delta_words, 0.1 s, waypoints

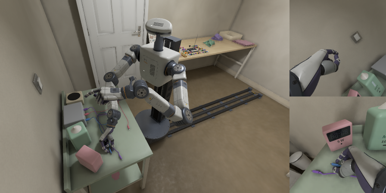R -178 825 410, 41 67 -62, -86 6 -50, 6, tips 15 32 125, 16 62 125, 6 44 74, -10 41 66, -21 39 60. L -203 466 465, -63 77 -11, 76 64 14, 0, tips 33 -78 95, 29 -110 121, 5 -40 63, -10 -37 59, -22 -37 54. Base. Camera 1598, 3 66 75, 100 -5 0

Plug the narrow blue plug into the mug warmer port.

R down 1 tipnear 1 close 6t500507500i501493501m500500499r500500500l500500500 L right 0t500500499i500500500m500500500r500500500l500500500 B500500500
